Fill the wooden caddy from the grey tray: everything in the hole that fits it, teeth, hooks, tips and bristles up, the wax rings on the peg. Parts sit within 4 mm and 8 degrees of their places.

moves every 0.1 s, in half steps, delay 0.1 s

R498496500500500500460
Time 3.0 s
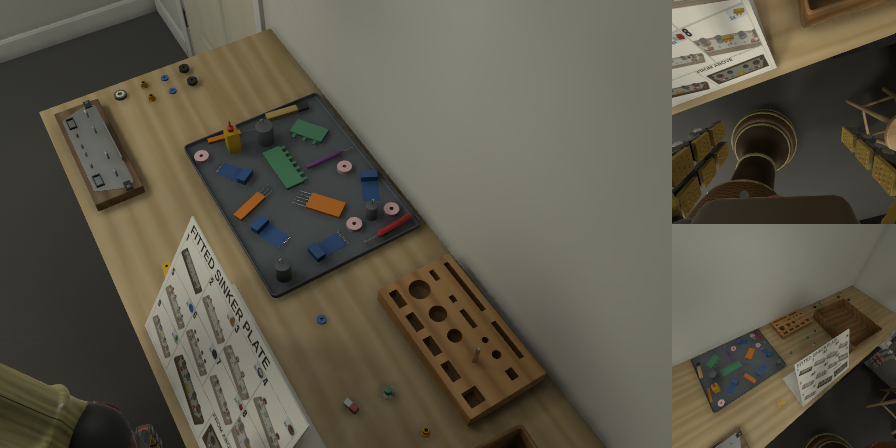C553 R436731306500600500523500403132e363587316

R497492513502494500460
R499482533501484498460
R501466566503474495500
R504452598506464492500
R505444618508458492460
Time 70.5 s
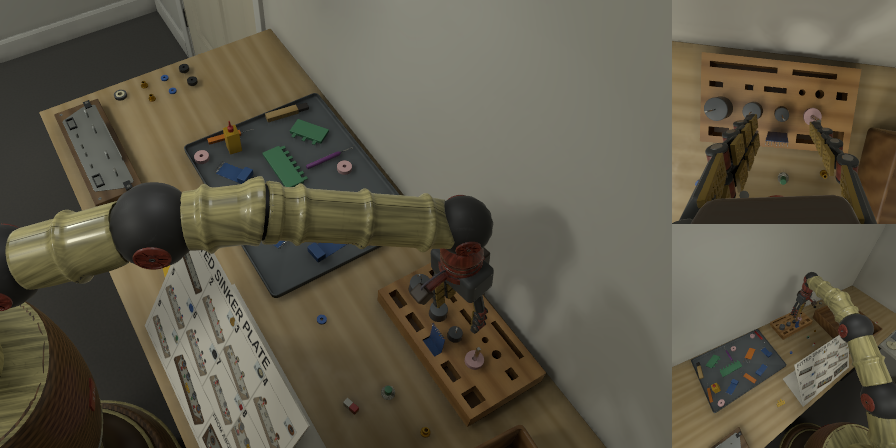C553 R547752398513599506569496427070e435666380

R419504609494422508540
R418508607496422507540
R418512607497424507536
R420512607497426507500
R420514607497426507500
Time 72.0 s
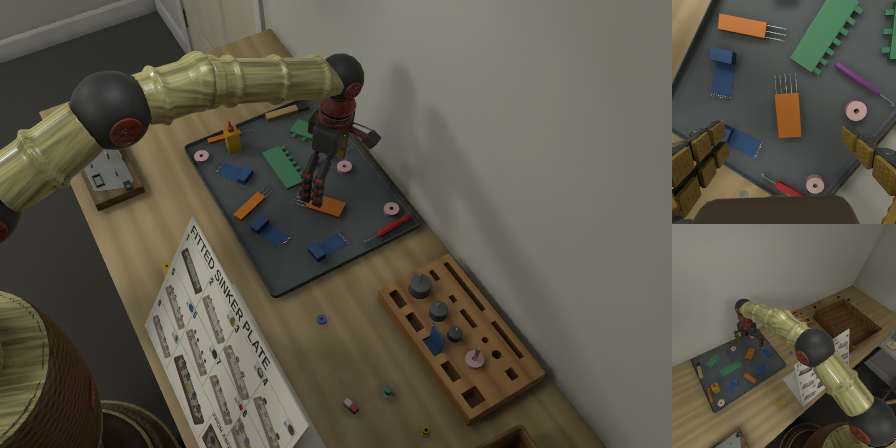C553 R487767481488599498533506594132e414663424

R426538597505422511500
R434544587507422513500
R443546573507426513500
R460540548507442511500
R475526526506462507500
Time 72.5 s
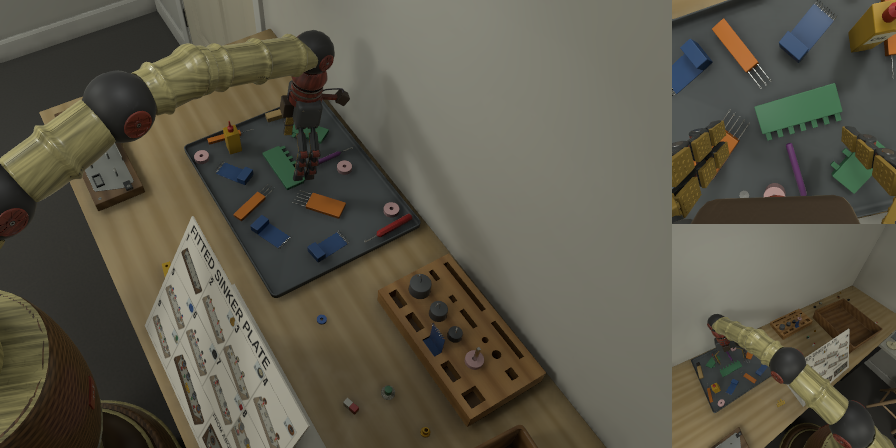C553 R470778505482598490465503594132e410679440

R489510507505482503500
hold
hold
hold
R500504498
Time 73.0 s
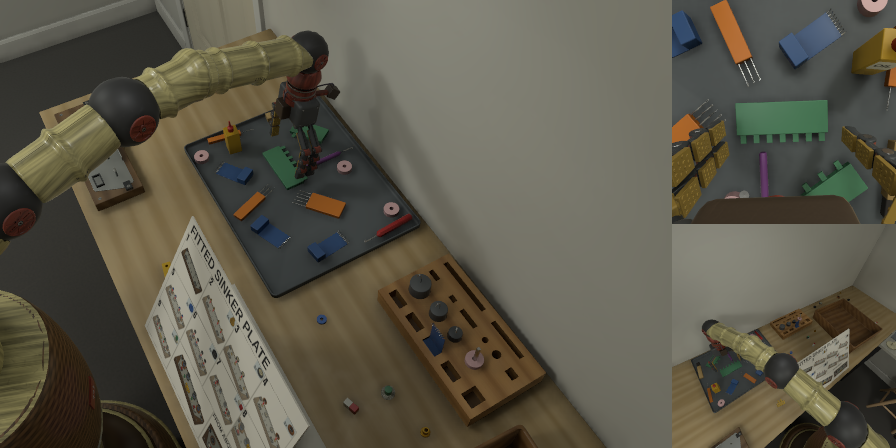C553 R467782509481598489448499586132e409684443

R501510498
R501518496
R499520496
R497520495
R497514497
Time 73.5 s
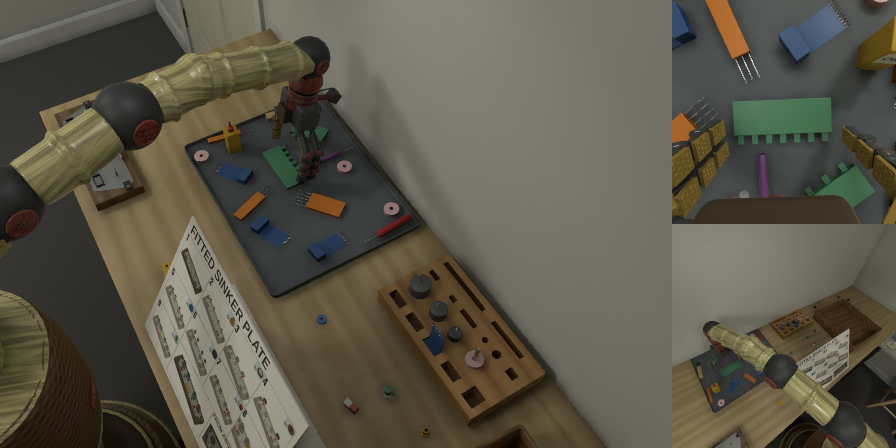C553 R467786509481598489449499586132e410687444

R497504497
R497498497
R497494497500500500480
hold
hold
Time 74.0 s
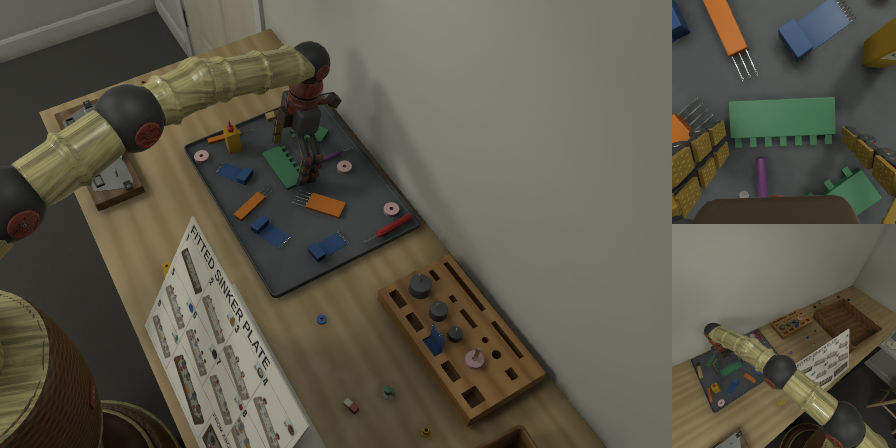C553 R467788509481598489449499586132e410688444

hold
hold
hold
R497496497
hold
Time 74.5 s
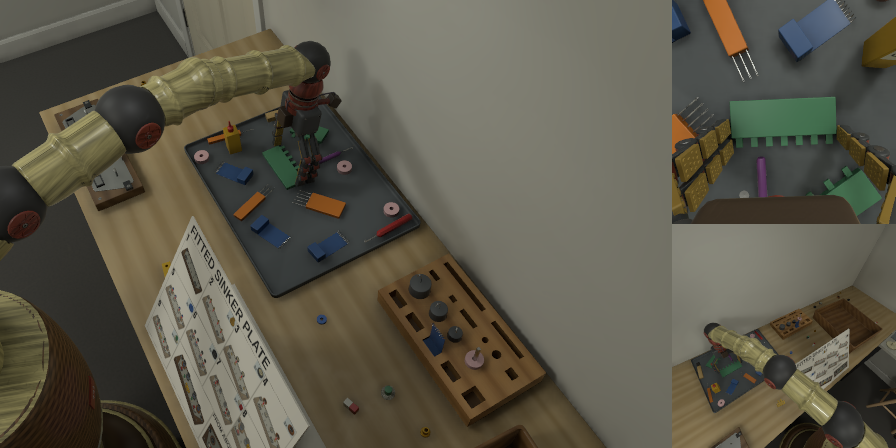C553 R467788509481598489449499586124e410689444

hold
hold
R497488497495504497500
R497476495488510491500
R496462491471520480500
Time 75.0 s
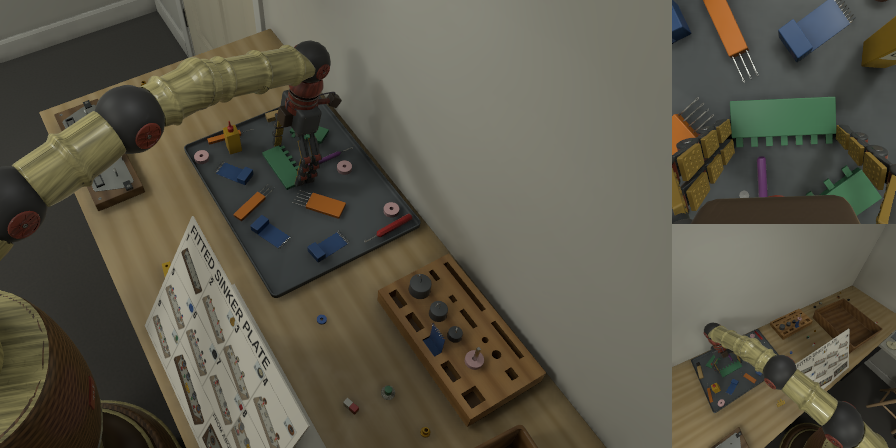C553 R467788509481597488450500586122e410689444

R494452483455528467500
R493450477447534451500
R493452471447534439500
R490452465453530431500
R489454461462524425500
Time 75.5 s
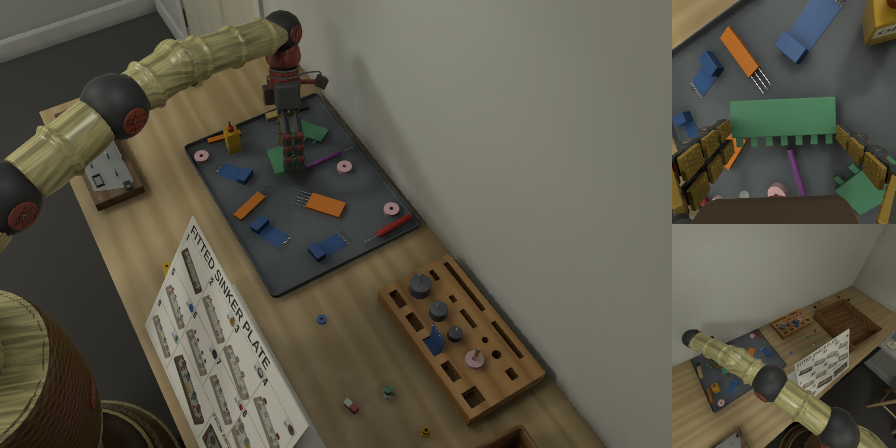C553 R467778506505590457480543588122e400690453

R490454459473516418500
R489458460483506418500
R489468460495496417500
R489478460504488419500
R489496461517480422500
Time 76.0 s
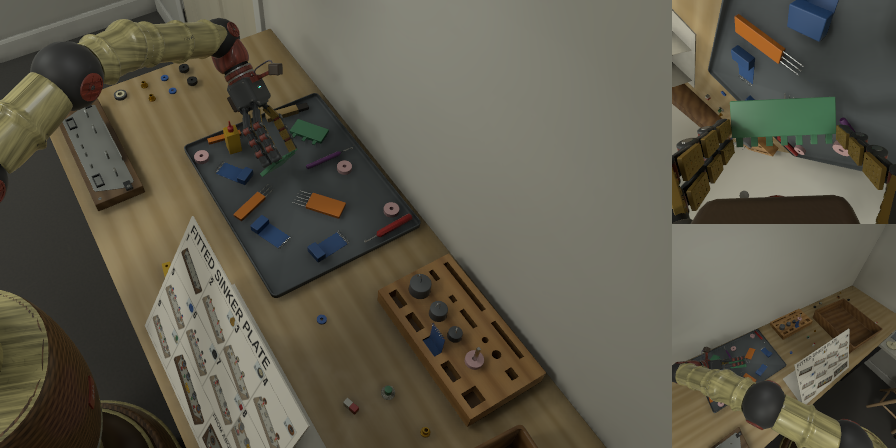C553 R465768497552560439528555578122e384676457

R488512468526470428500
R492530475535462438500
R494540485538458450500
R496538493535464465500
R495530497526472480500
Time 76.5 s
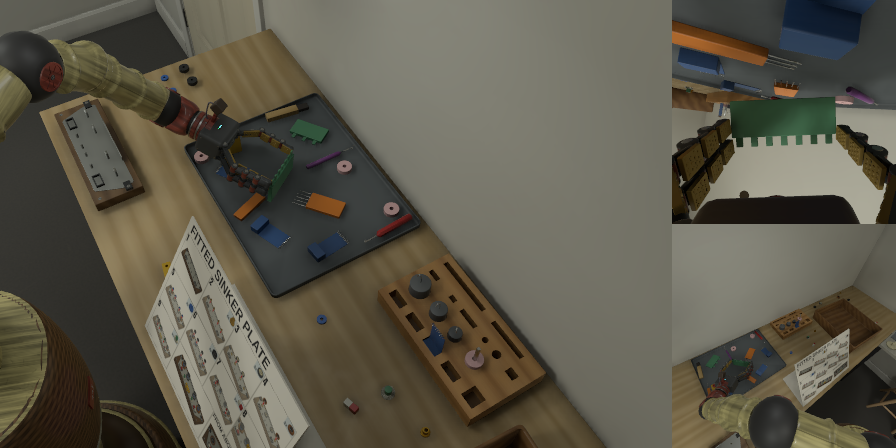C553 R463773490591529469528514595122e373669452

R498514499514484491500
R497504497505492497500
hold
Re507506511
hold
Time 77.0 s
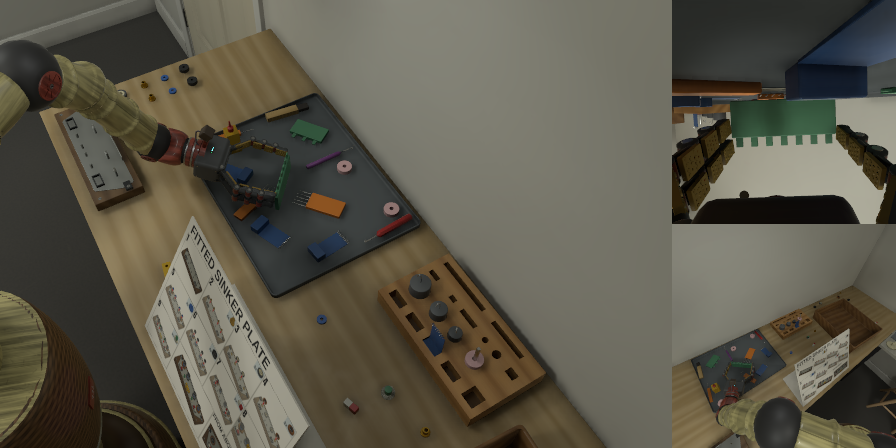C553 R463777490596522486515499599122e373671450

hold
hold
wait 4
R499502496
R501510496
R501512496
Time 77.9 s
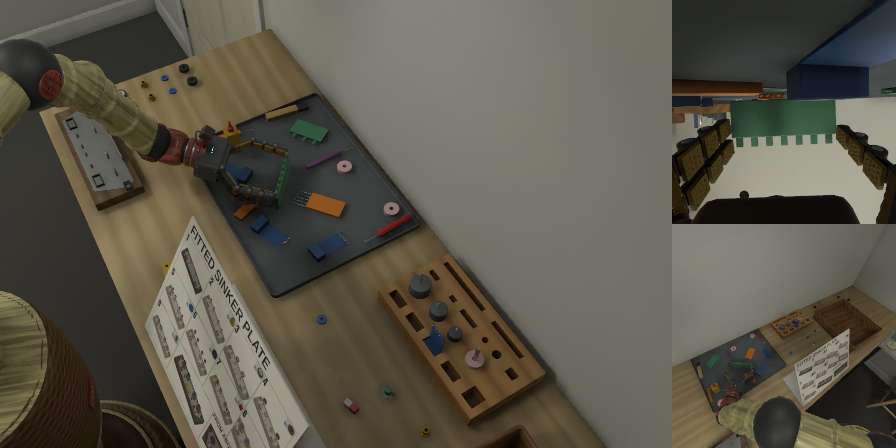C553 R463777490596523485515500599122e373671450

R501510498500500500510
R500504498
hold
hold
hold
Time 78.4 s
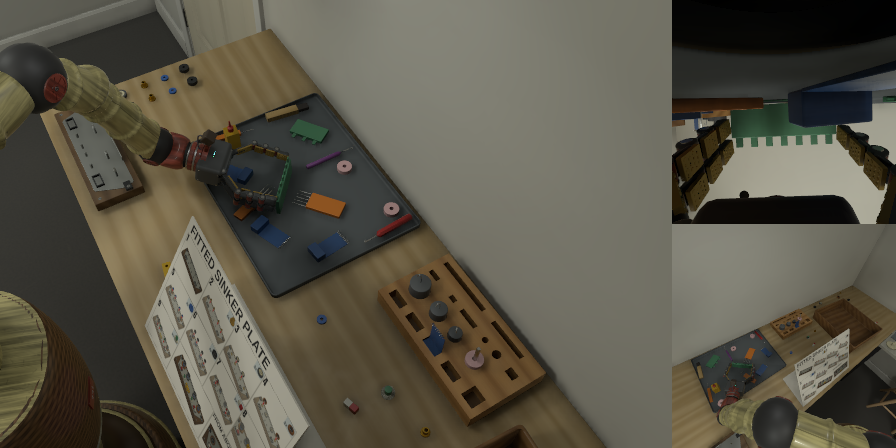C553 R463780490596523485515500599125e374674451

hold
hold
R498494499503500512500
R497492497504500526500
R497490497508502543500
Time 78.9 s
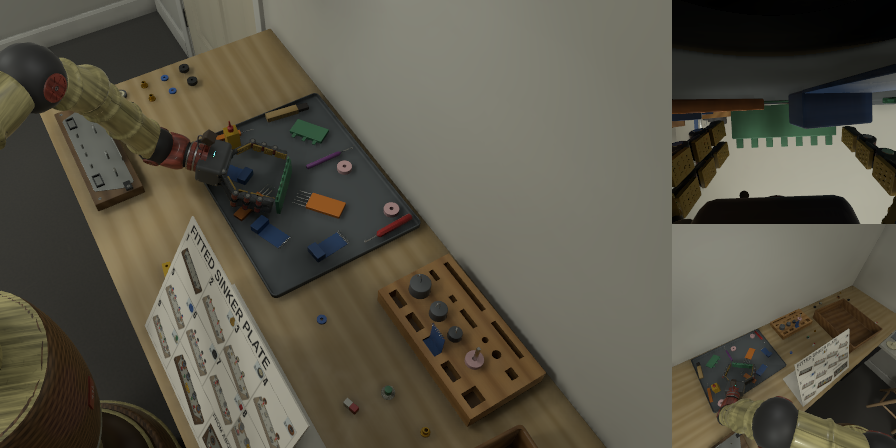C553 R463781490596525485515500599132e374672451

R497494495509502557500
R498492499511500563500
R498494499511500563500
R498494499509500557500
R498494500510500551500
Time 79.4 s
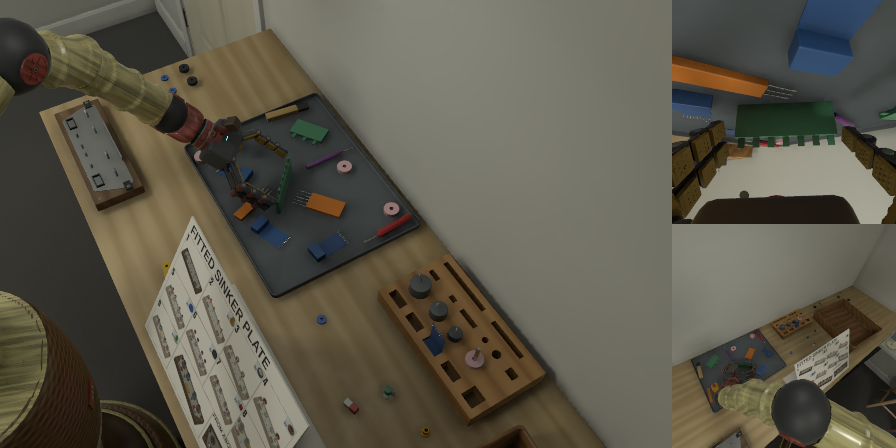C553 R463780489575566488516500599132e377652440

R498496500509500545500
R498496499508500543500
R499498496508500541500
R499496496508500541500
R500498498508500543500
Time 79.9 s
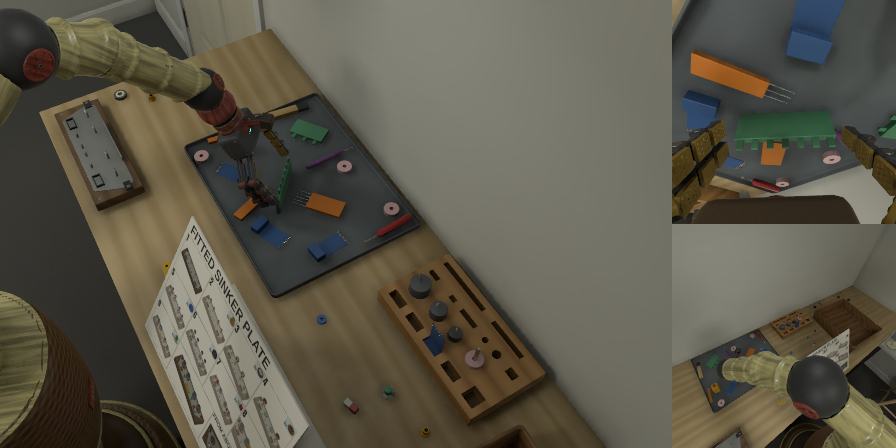C553 R463779489544590493516499599132e385644433

R500498498507500548500
R500500498508500553500
R500500500512500559500
R498502499513500563500
R498502499513498563500
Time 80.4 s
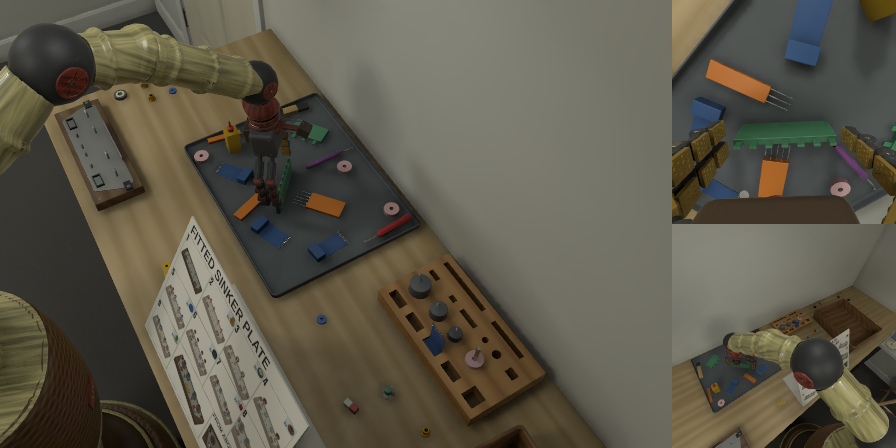C553 R463779489503600500517500599132e399649429

R498500499511498555500
R498500499510498541480
R495498497505500523500
hold
hold
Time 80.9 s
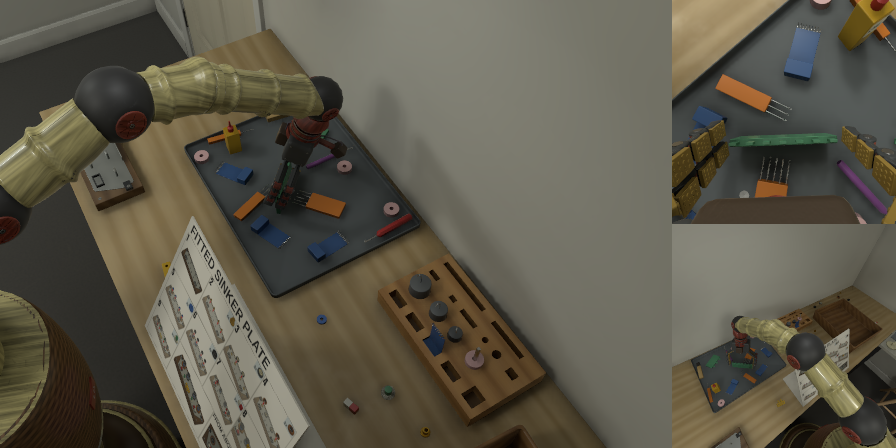C553 R463780490465593506516499599132e414665428

R497498497
hold
hold
hold
hold
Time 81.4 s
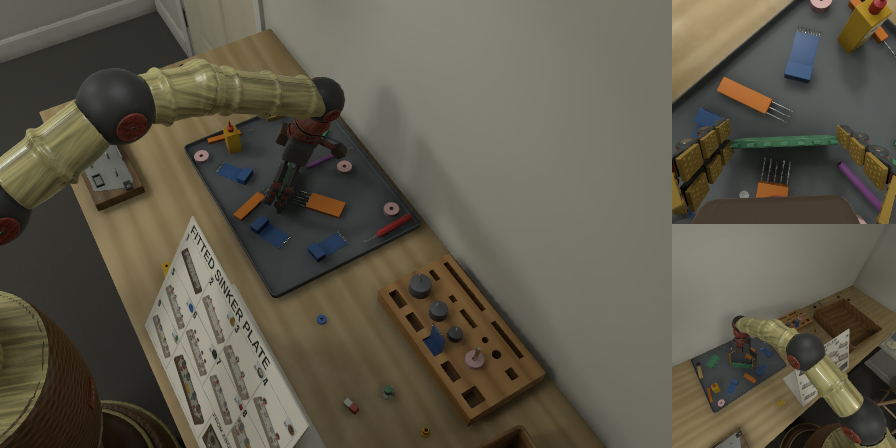C553 R463780490464593507516499599123e414666428

hold
R501488496500506500500
R508474490498514499500
R528452477494532493500
R551440462489552490500
R578440445489566490500
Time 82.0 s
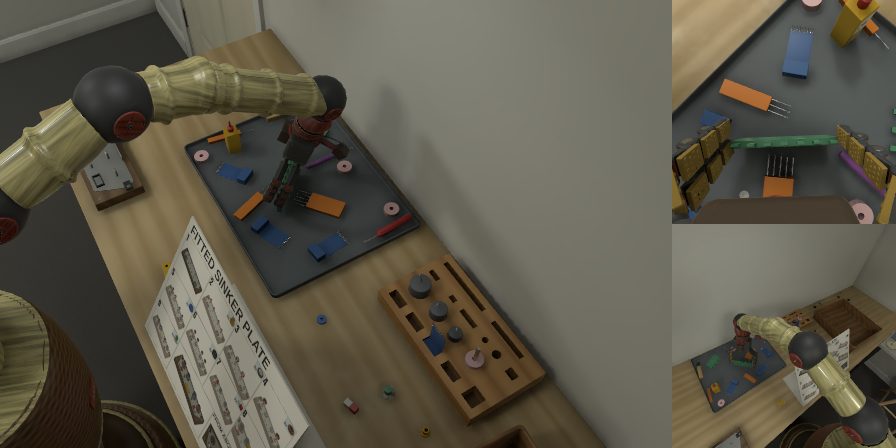C553 R466776488466594509527501596123e414662425

R593452431489572490500
R604464426491572490500
R606470426491572490500
R606474426494570491500
R608476426496570491500
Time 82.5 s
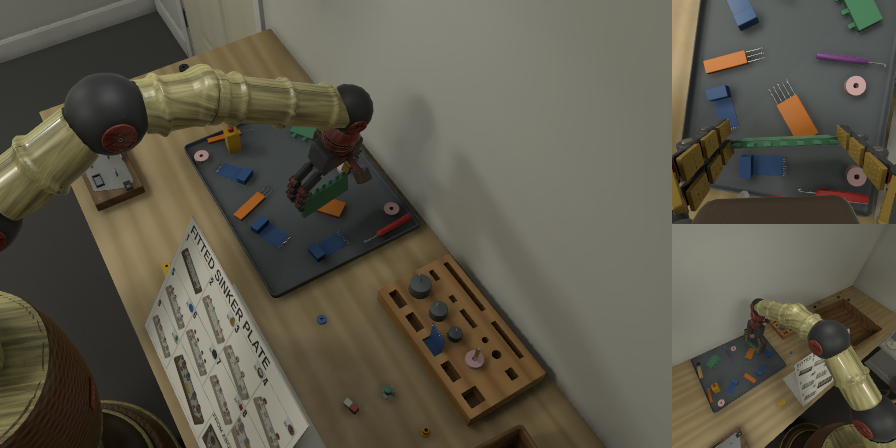C553 R490765472482597517579504562123e417655413

R607480424498570490500
R609482423500570490500
R607488422500570492500
R609490421503570493500
R609494423504570493500
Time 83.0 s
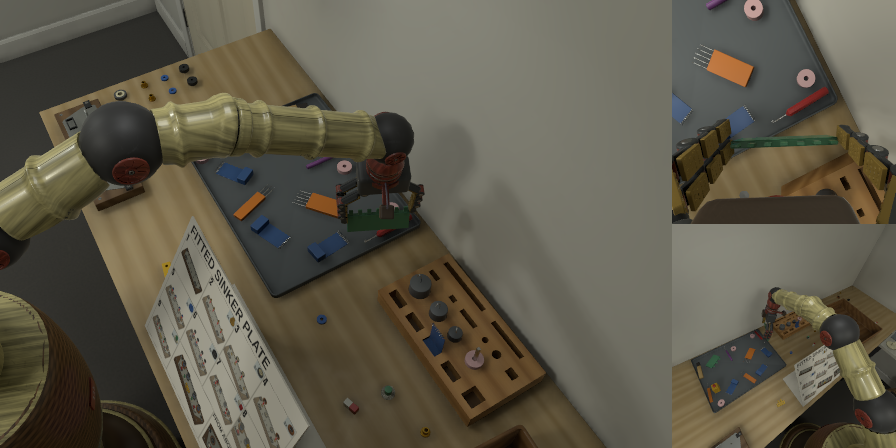C553 R518761453501598521600499503123e425657401

R609496423506572490500
R607504424508574490500
R604508425512574491500
R595518431514570491500
R581526442514566491500
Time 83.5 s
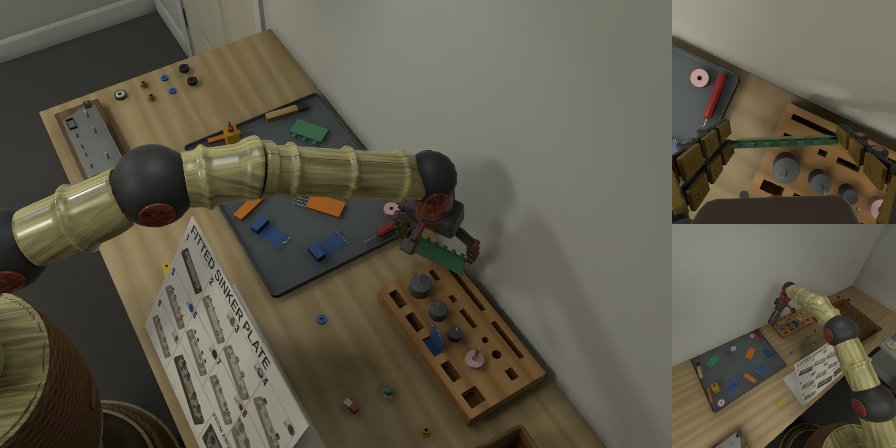C553 R547762433519596521581497441123e434668392

R553528461510552491500
R528520479507534494500
R508508492503516495500
hold
hold
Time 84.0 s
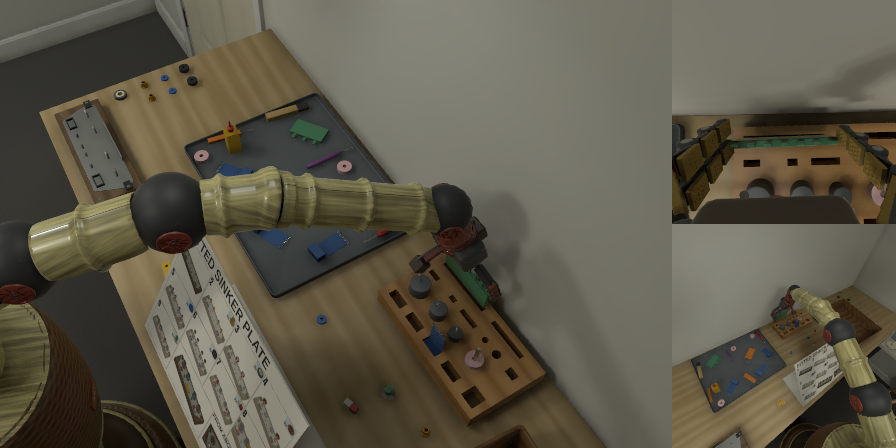C553 R560768424532593519552500414123e437676389

R496498499
hold
hold
R496496499
hold
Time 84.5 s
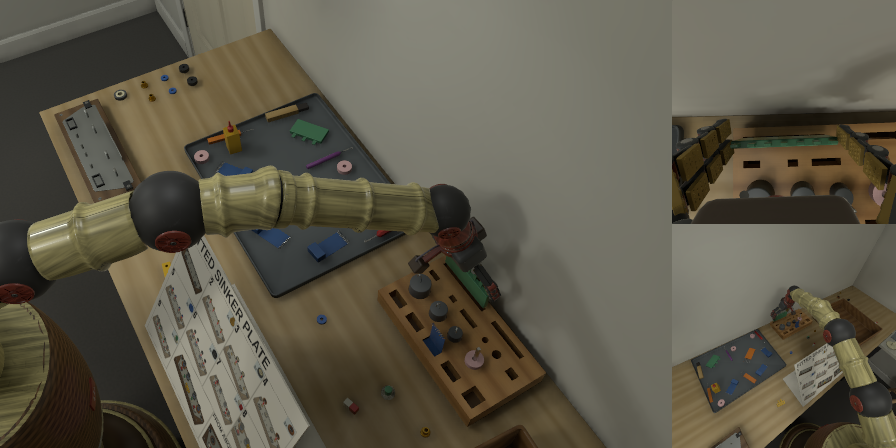C553 R560768425533593519552499414123e437675389

hold
hold
R495502497
R495506497502500500500
R496512499
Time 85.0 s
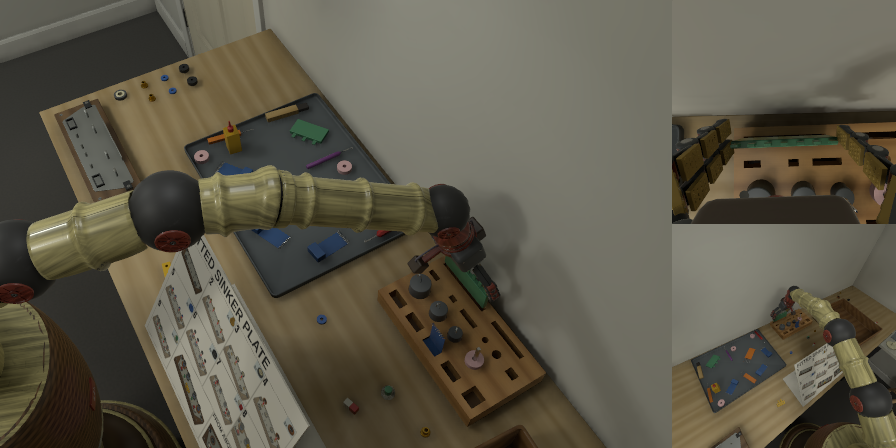C553 R559769425532593519552500414123e437675389

R498512499501500498500
R498514499
R497510497
hold
hold
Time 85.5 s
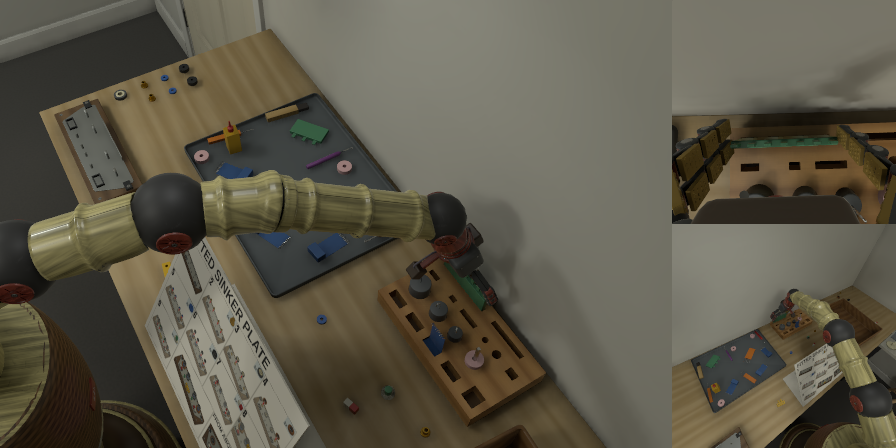C553 R560773425533592520552500414123e438676389

hold
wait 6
R497504497
R497512497
R498518499
R498516499500500500510
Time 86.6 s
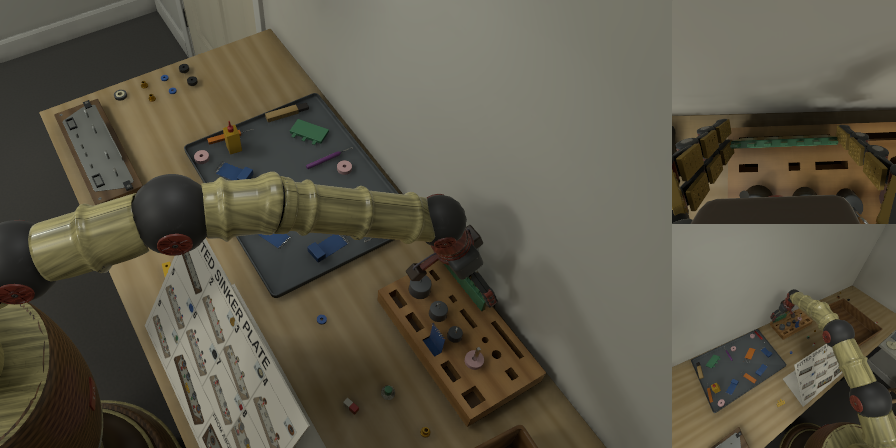C553 R560774425533592520552500414123e438677389

hold
hold
hold
hold
hold
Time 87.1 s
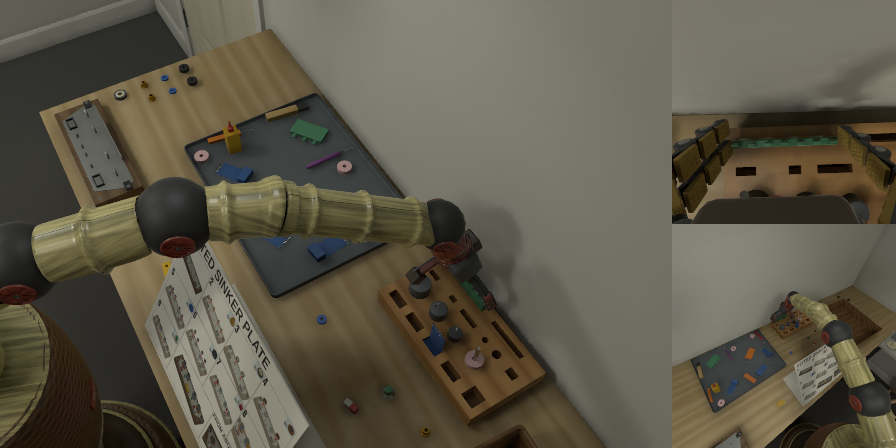C553 R560777425533592520552500414128e438679389

R498498499
hold
hold
hold
R495482497
R492466502500500500460
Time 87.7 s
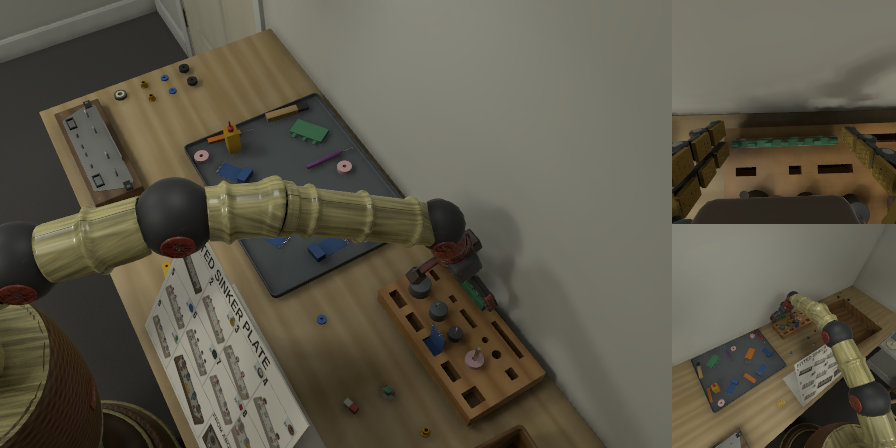C553 R560777425533592520552500414132e438679389

R482448519500500500460
R464442541500498500460
R443452571498490500500
R427468593497480503500
R420484605493470506460
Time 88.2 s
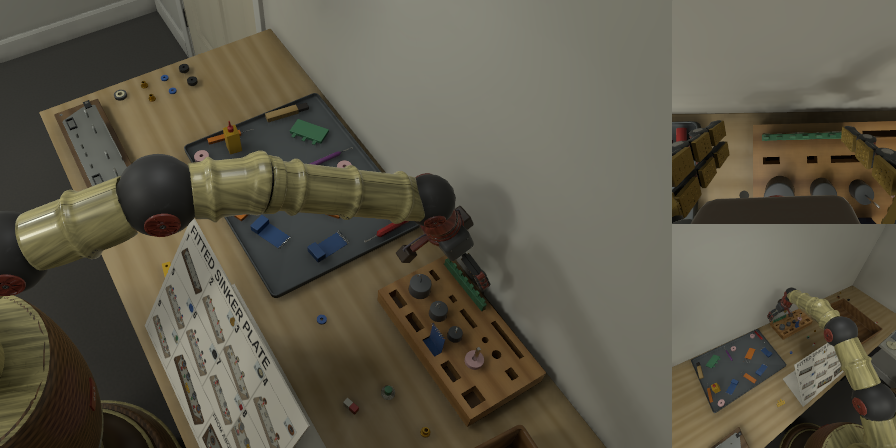C553 R553766433533592520554499416130e433668393

R418492605491464506460
R418496605491460506460
R415498604493460506460
R418498605495460505460
R416502606493460506460
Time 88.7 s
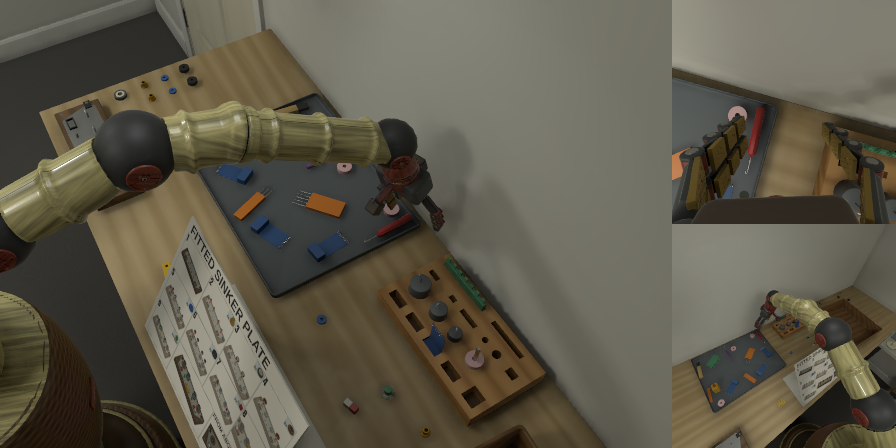C553 R533765460523595522577496436089e425662405

R418506605493458506465
R418512605493458506500
R419516603495458505500
R420522599495458505500
R428530589495458505500
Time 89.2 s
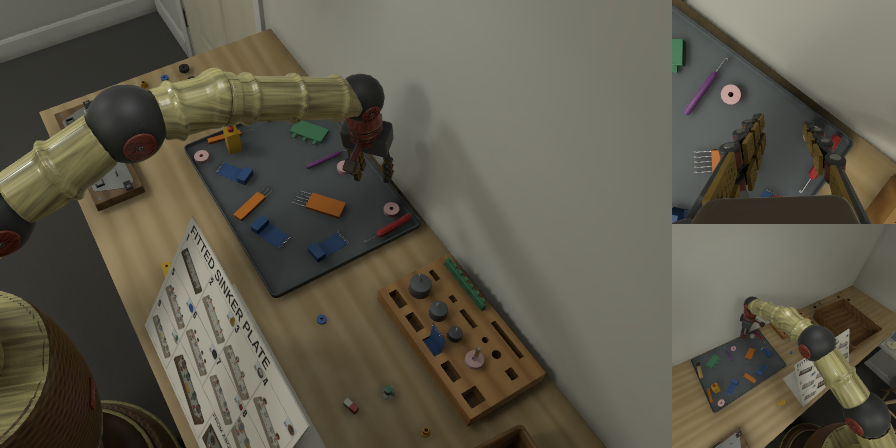C553 R512768488511597521595496469045e420665420

R439538574495462505500
R460534550497470505500
R477524526500480502500
R489510507
R495500497502498500500
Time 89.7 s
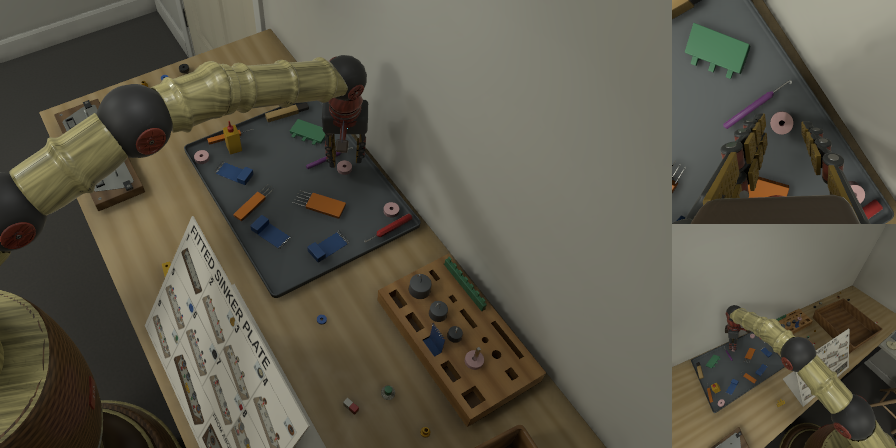C553 R499777505501598519600499498045e418676430

R497494497
hold
R498498499
R499504496500496500500
R499512496500494500500
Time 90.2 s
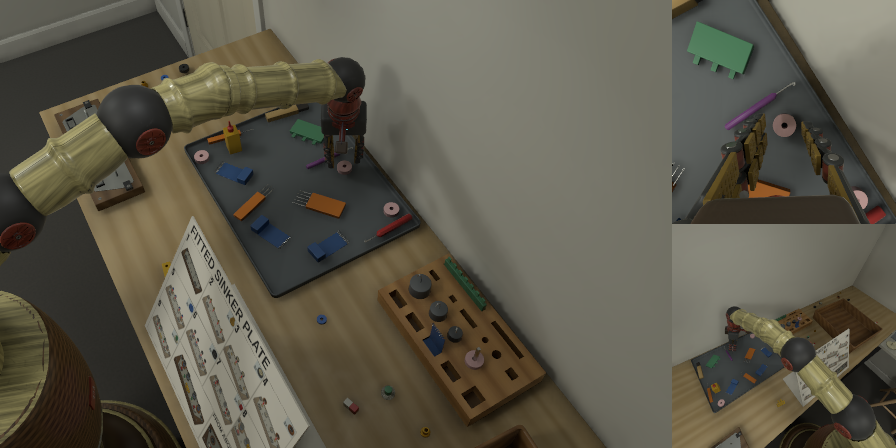C553 R498778505501598519600499499045e418676430

R497520497
R498522499500498500500
R498520499500498500500
R498512499
R497504497
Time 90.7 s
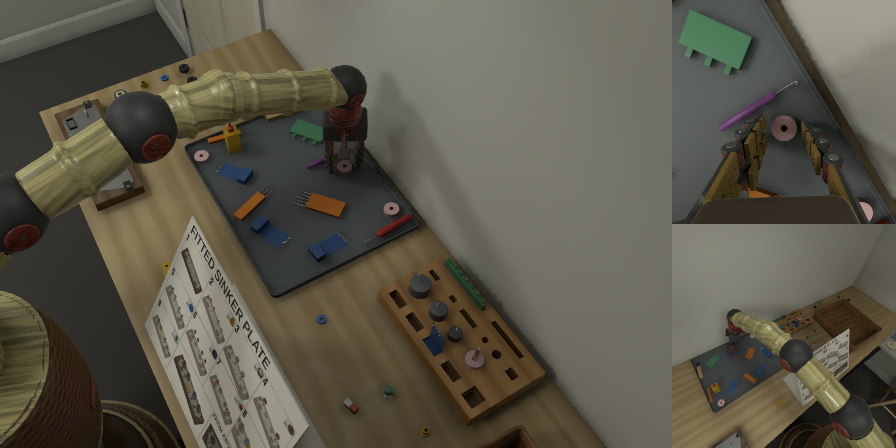C553 R499783505500598519600500502045e419680431

hold
hold
R497496497500500500477
hold
hold
hold
